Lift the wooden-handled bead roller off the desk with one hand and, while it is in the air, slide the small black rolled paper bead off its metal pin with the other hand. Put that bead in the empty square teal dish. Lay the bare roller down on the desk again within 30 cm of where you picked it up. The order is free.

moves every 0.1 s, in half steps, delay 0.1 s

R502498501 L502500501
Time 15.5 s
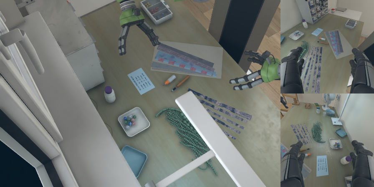C560 R488747448524557421411481459126t518426647i518574647m482574647r482426647e550715495 L586754422430560540550501586126t518574647i518426647m482426647r482574647e648718472

hold
R502500501
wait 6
Lt500499500i500501500m500501500r500499500
R501500498t500506500i500494500m500494500r500506500 L498500503497502500500t500494500i500506500m500506500r500494500
R503500492500498503500t500512500i500489500m500489500r500511500 L493502507492504501500t500488500i500512500m500512500r500488500
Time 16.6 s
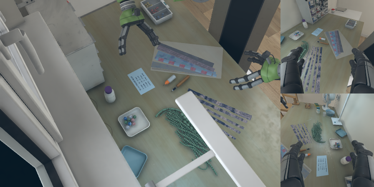C560 R488747448524557421411481459126t518426647i518573647m482573647r482427647e550715495 L586754422430560540551501586126t518573647i518427647m482427647r482573647e648718472

R503502482501494508500t500511500i500489500m500489500r500511500 L483508513478508504500t500489500i500511500m500511500r500489500
R503504472503492512500t500509499i500490499m500490499r500510499e500520500 L474512519467514506500t500491500i500511500m500511500r500489500e506508516
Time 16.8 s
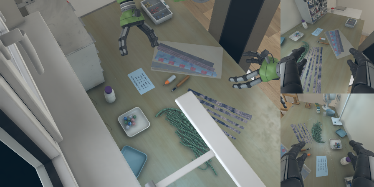C560 R488747447524557422411480458113t518435647i518565647m482565647r482435647e550715495 L585755423431561539552505585113t518564647i518436647m482436647r482564647e648718473

R503506465504488515500t500506500i500489500m500489500r500511500 L467516526459518505500t500494500i500511500m500511500r500489500
R505506459503488517500t500505500i500489500m500489500r500511500 L463518528457520506500t500495500i500511500m500511500r500489500
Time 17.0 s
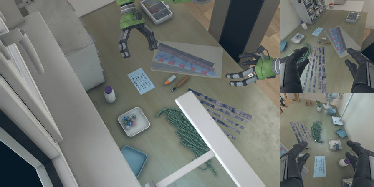C560 R489748444524560423414477455102t518441647i518559647m482559647r482441647e550717495 L582756425432565534557518580101t518559647i518442647m482442647r482558647e649719475

R506506457501488516500t500505500i500488500m500488500r500512500 L463518528455522505500t500495500i500511500m500511500r500489500
R506508457504488515500t500507500i500489500m500489500r500511500 L463520528456522503500t500493500i500511497m500511497r500489497
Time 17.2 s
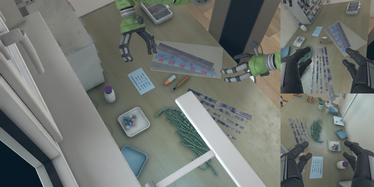C560 R489749439524562425418472450092t518444647i518552647m482552647r482448647e550719495 L577758428433569529563531571091t518556647i518449647m482449647r482551647e651721479

R507508456504486515500t500508500i500489500m500489500r500511500 L464520526454522502500t500492499i500511492m500511492r500489492
R509506457504486515500t500508500i500488500m500488500r500512500 L463522525454524502500t500492499i500512486m500512486r500488486
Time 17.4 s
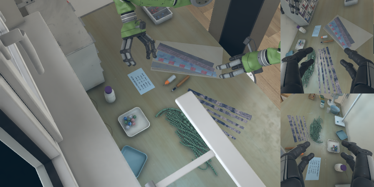C560 R490750435524564428422469446080t518448647i518545647m482545647r482455647e549720495 L573761430435573522568542560079t518551647i518456645m482456645r482544645e654723481

R511506457504488515500t500509500i500488500m500488500r500512500 L463522525456526500500t500491496i500512487m500512487r500488487
R510506455504488515500t500509500i500488500m500488500r500512500 L464522526457526499500t500491493i500511492m500511492r500489492
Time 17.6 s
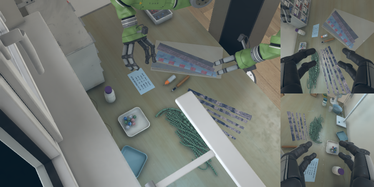C560 R490751430525567430427465441068t518454647i518537647m482537647r482463647e548721494 L569763433437576516573551545065t518546646i518465636m482465636r482535636e656725482

R513508455502486514500t500509500i500488500m500488500r500512500 L466524527458526497500t500491490i500511497m500511497r500489497
R514506456502486514500t500511500i500487500m500487500r500513500 L466526527456526496500t500488488i500506499m500506499r500494499
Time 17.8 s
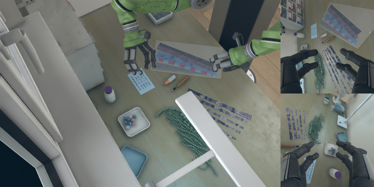C560 R491752425524569432432463437055t518460647i518530647m482530647r482470647e548722494 L565766435439579510577556529051t518539641i518472631m482472631r482528631e659727481

R516506457502486514500t500512500i500489500m500489500r500511500 L465528524457526494500t500490492i500505500m500505500r500495500
R516506457504484515500t500512500i500494500m500494500r500506500 L465528524457526494500t500492496
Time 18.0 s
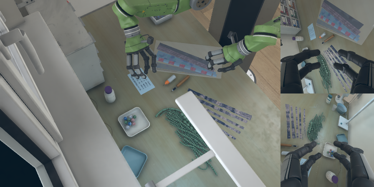C560 R493753420525571434437460433040t518467647i518523647m482523647r482477647e547723493 L561769438441581503581558512039t518531633i518476631m482476631r482524631e661728480

R517508458504484515500t500512500i500496500m500496500r500504500 L467530523459528493500t500494499
R519508460502486514500t500502500i500495499m500495499r500505499 L468532524460528491500t500495500
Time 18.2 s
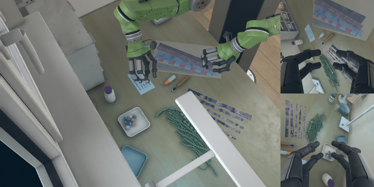C560 R495754416525573437444458429028t518475647i518519647m482519647r482481647e546724492 L558772440444583496583556495033t518527631i518478631m482478631r482522631e661729477

R521508461503486512500t500505498i500489496m500489496r500511496 L470532525459528488500t500496500
R521506461503484512500t500504500i500501500m500501500r500499500 L471532523459528488500
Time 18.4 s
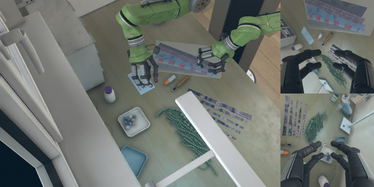C560 R497755411524575439449456426023t518477647i518516646m482516646r482484646e545725491 L554776442446584489583551479029t518523631i518478631m482478631r482522631e660731475

R522506462503484512500t500506499i500496499m500496499r500504499 L472536522460528487500
R521506463503484512500t500500501i500505502m500505502r500495502 L473538520462528485500
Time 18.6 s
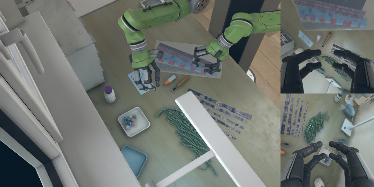C560 R499756407524577442456455422016t518481646i518514645m482514645r482486645e544725489 L551780444449584482583542463028t518522631i518478631m482478631r482522631e659732472

R523506465503484512500t500501500 L474538519463530483500
R524508466502484511500 L477540518464528482500
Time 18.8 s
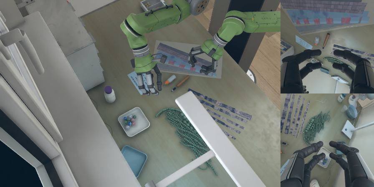C560 R501757403524579444463454419017t518482646i518514646m482514646r482486646e543725487 L548784446452584475580531449028t518522631i518478631m482478631r482522631e655733471

R524506466502484511500t500501500 L480542518466526483500
R523506467503484512500i500501500m500501500r500499500 L481544516467524484500
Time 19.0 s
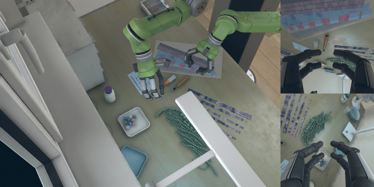C560 R504758400524581446470454417018t518483646i518517647m482517647r482483647e542725486 L545788447455584469576518438028t518522631i518478631m482478631r482522631e652735470

R521506471503484510500 L485540514475520487500
R520506475501486508500 L489536512484512491500
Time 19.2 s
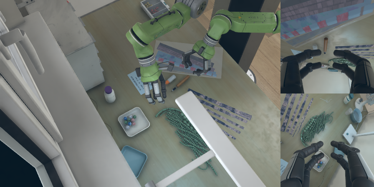C560 R506759396524583449477454414018t518483646i518517647m482517647r482483647e541725484 L543793449457582463571506430028t518522631i518478631m482478631r482522631e648736470

R514502483501490506500 L494526508493506495500
R509500491502494504500 L497514505
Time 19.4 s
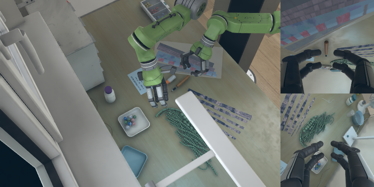C560 R508759393524584451482454413019t518483646i518517647m482517647r482483647e541725482 L542797449458582461569500427028t518522631i518478631m482478631r482522631e645736470

hold
hold
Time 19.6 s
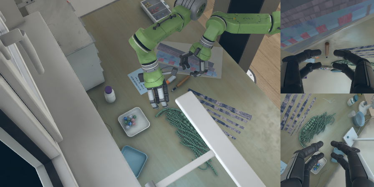C560 R508760393524584452484455412019t518483646i518517647m482517647r482483647e540725481 L541798450458582461568500427028t518522631i518478631m482478631r482522631e644737470

hold
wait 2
R504496501 L503498502
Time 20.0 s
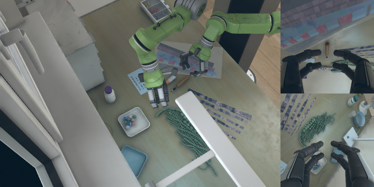C560 R508760393524584452484455412019t518483646i518517647m482517647r482483647e540725481 L542798450458582461568500427028t518522631i518478631m482478631r482522631e644737470

hold
R503498502
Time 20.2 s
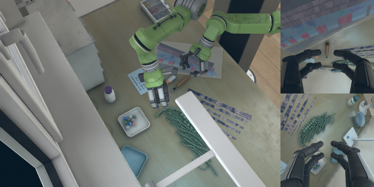C560 R508759393524584452484455412019t518483646i518517647m482517647r482483647e540725481 L542798450458582461568500427028t518522631i518478631m482478631r482522631e644737470

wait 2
L500502500t500498500i500503500m500503500r500497500
L496508495t500499499i500503499m500503499r500497499
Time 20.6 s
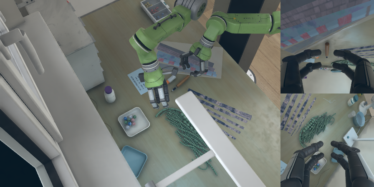C560 R508759393524584452484455412019t518483646i518517647m482517647r482483647e540725481 L542798450458582461568500427028t518522631i518478631m482478631r482522631e644737470

L490520490t500496498i500507497m500507497r500493497
L483532486t500500499i500501499m500501499r500499499
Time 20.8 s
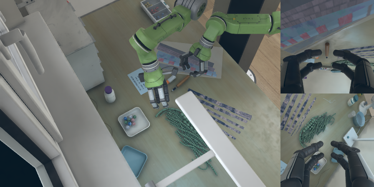C560 R508759393524584452484455412019t518483646i518517647m482517647r482483647e540725481 L541799449458582461568500427025t518521631i518480631m482480631r482520631e644737470

L482536484t500497499i500505499m500505499r500495499
L482534484t500500501i500501502m500501502r500499502
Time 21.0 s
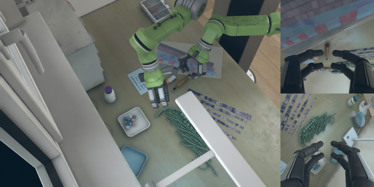C560 R508759393524584452484455412019t518483646i518517647m482517647r482483647e540725481 L539802448458582461568500427020t518519630i518483629m482483629r482517629e642737470

L488526489t500496501i500503501m500503501r500497501
L493516493t500496501i500504501m500504501r500496501
